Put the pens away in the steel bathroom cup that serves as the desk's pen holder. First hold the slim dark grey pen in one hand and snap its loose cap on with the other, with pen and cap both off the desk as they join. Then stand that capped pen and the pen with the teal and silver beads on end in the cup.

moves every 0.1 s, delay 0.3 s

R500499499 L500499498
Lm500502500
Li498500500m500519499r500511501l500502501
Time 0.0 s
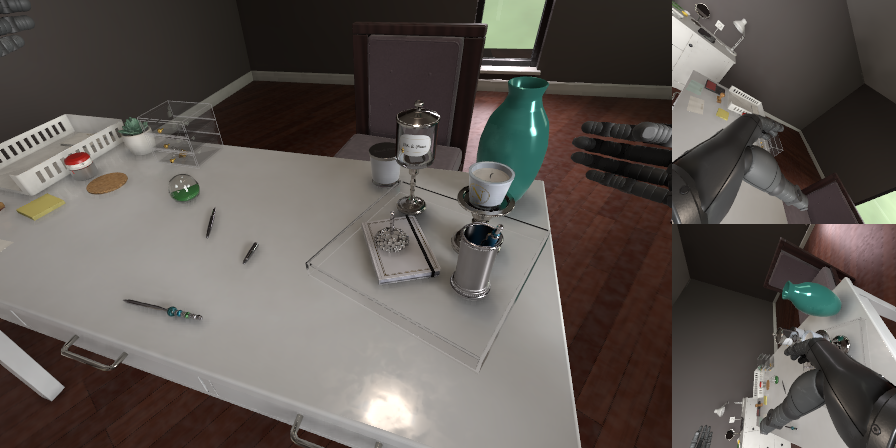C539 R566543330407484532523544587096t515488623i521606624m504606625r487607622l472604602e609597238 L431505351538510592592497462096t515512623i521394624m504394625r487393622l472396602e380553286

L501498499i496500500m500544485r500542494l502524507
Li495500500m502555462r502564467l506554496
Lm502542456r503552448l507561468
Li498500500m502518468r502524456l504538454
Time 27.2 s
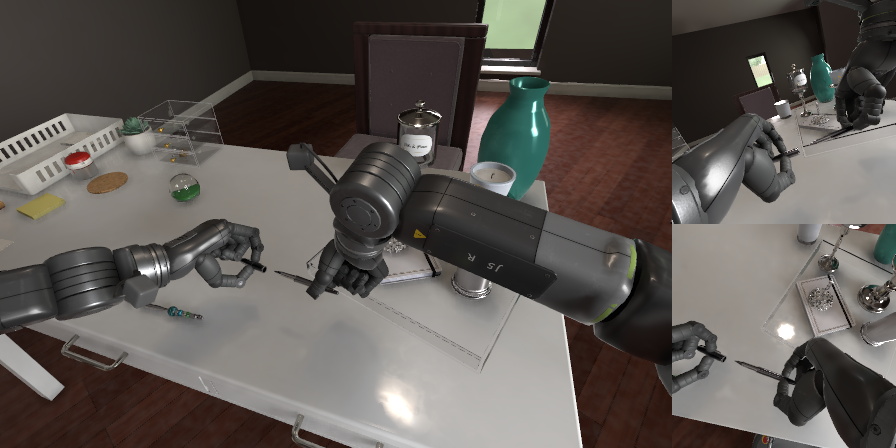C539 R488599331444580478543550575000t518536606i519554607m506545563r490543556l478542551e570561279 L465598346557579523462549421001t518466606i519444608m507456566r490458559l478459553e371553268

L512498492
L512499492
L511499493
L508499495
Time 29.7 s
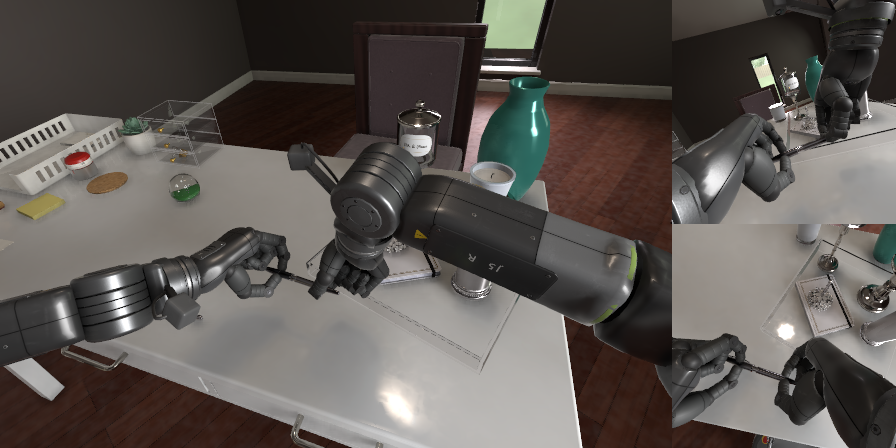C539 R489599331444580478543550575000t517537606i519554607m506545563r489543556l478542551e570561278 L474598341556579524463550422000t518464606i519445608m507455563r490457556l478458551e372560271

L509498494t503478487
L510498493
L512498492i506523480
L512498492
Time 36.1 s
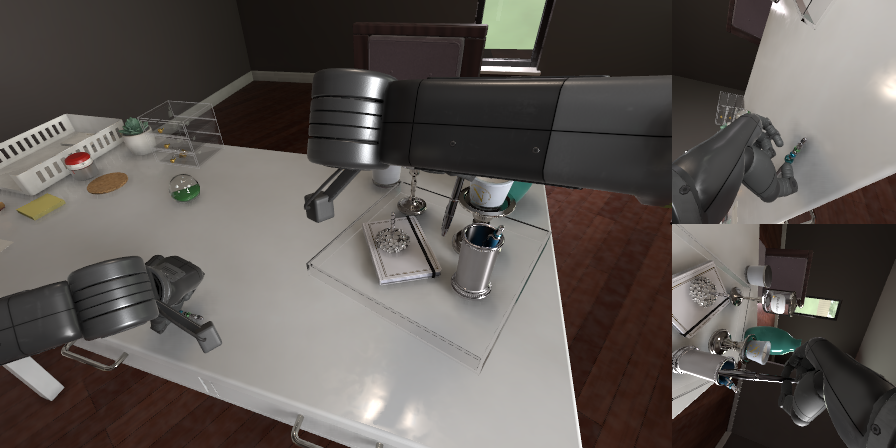C539 R541559346585552509492496600000t513538605i519553608m506545563r489543556l478542551e566522273 L428613339455588514470500405015t517474607i517432608m507456574r490460566l479461559e373564272

R514502502500497495500
hold
hold
hold
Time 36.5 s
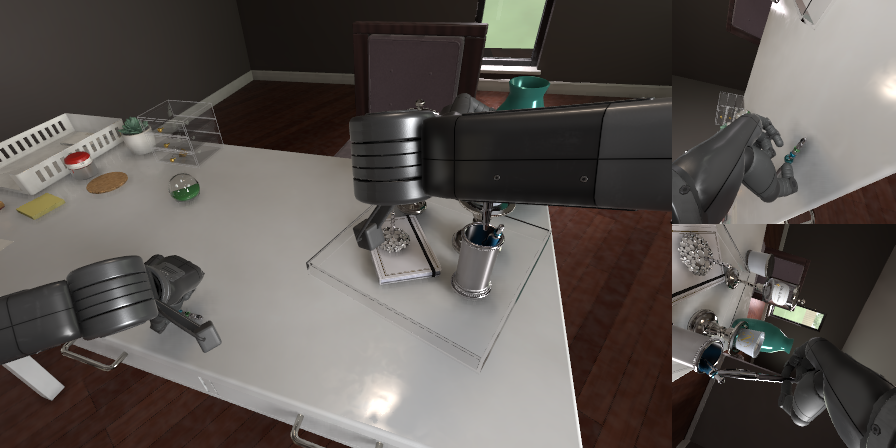C540 R549559348590539516484497599000t513538605i519553608m506545563r489543556l478542551e571520271 L428613339455588514470500405015t517474607i517432608m507456574r490460566l479461559e372564271

R500498498504502501500 L501503500
R500497497508503501500t509522483i505480485 L502507501
R500497496510504501500 L502508500
R500497495511505502500 L501506499
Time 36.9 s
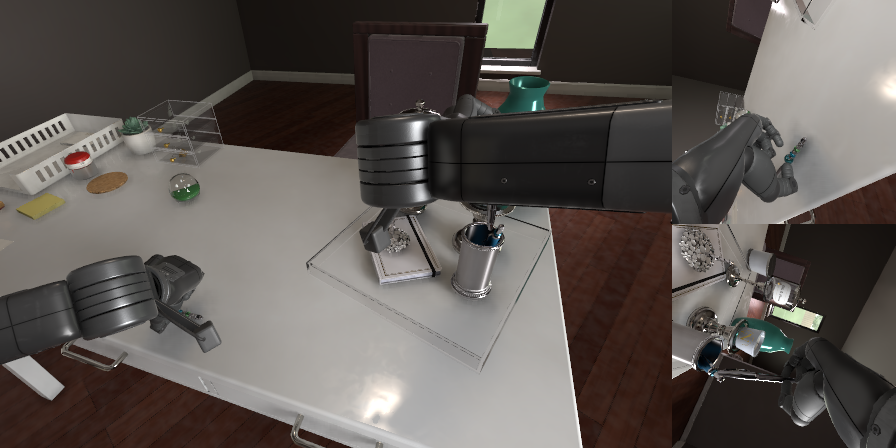C540 R550559348591539516485495599000t513538605i519553608m506545563r489543556l478542551e571520271 L428613339455588514470500405015t517474607i517432608m507456574r490460566l479461559e373564272

R500496495512505502500 L500505499
R500497495511505502500e499510505 L500505499
R500503496509504501500e500516506 L501504499
R501510497505502501500e500517507 L501504499
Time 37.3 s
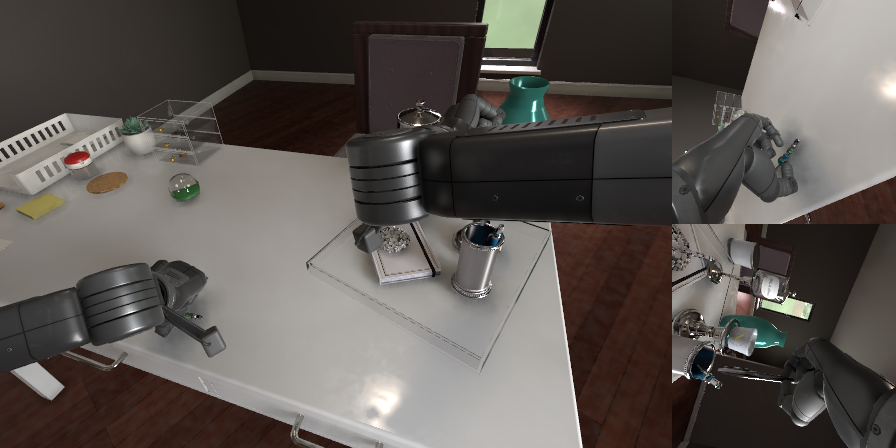C540 R549558347591539516491480598000t513538605i519553608m506545563r489543556l478542551e570521271 L428617339455588514470500405015t517474607i517432608m507456574r490460566l479461559e373566272

R501513498502501500500e502515505 L501504499
R501511499e501515505 L500502499
R501508499 L501502499
hold
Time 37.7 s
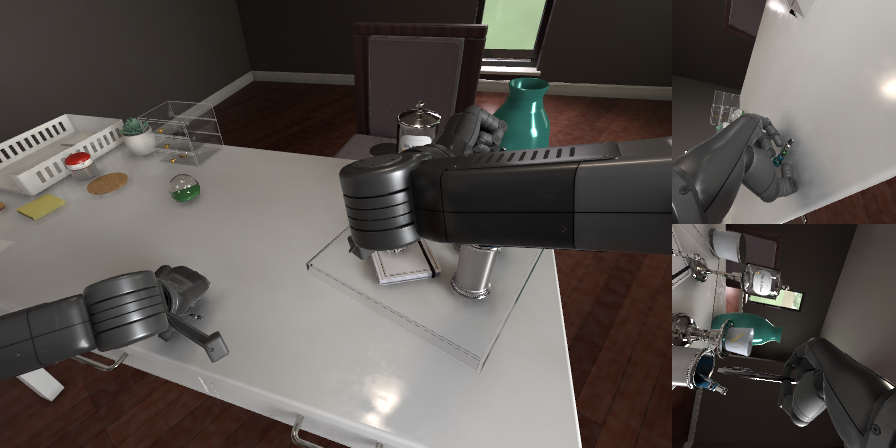C539 R549562346591539516495471596000t513538605i519553608m506545563r489543556l478542551e571527274 L428619340455588514470500405015t517474607i517432608m507456574r490460566l479461559e373568272

Lt501500499
L500501498
hold
hold
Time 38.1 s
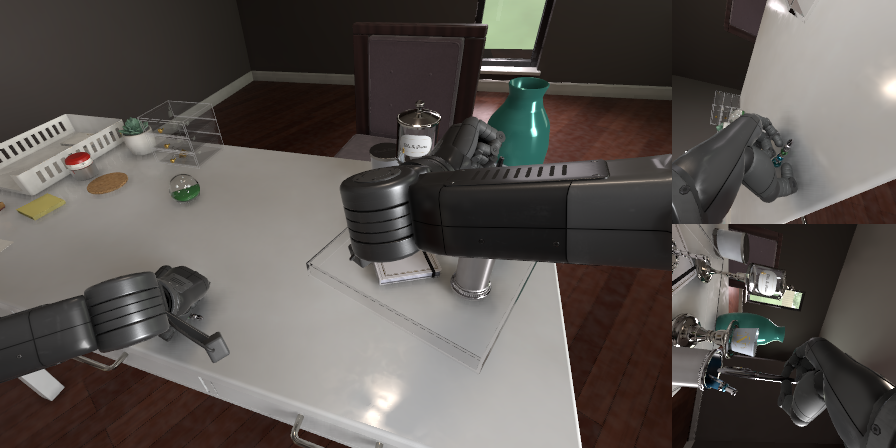C539 R549564346591539516495471596000t513538605i519553608m506545563r489543556l478542551e571530275 L428619340455588515470500405015t517474607i517432607m507456574r490460566l479461559e373568272

R500504499
R500511499 Li499500501
R500518499e500517505 Lt499500501
R500523499e502524506
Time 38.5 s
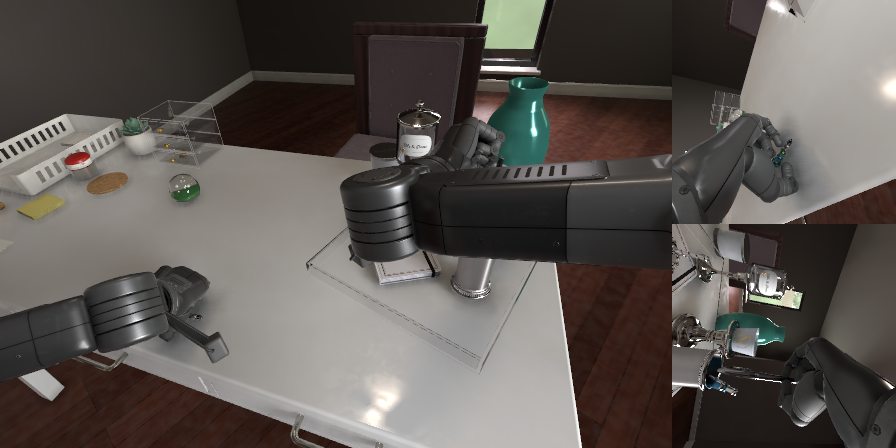C539 R549564346591539516495471596000t513538605i519553608m506545563r489543556l478542551e571530275 L428619340455588515470501405015t518474606i517432607m507456574r490460566l479461559e373567272

R500529499e502529506
R500531499e500532506
R499528499e500529504
R499525499e500526503 Lt501500500
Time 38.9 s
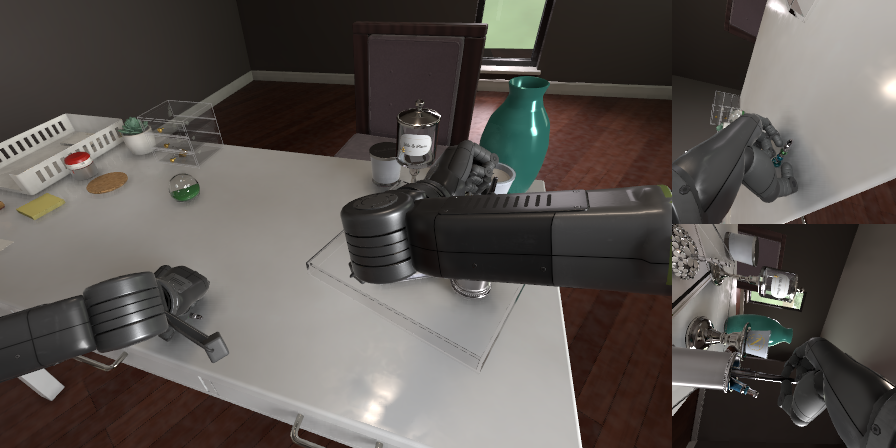C540 R549574346591539516495472596000t513538605i519553608m506545563r489543556l478542551e572539277 L428619340455588515470500405015t517474606i517432607m507456574r490460566l479461559e373567272

R500517499e500521502
R500512498e500516501
Re500508500
hold
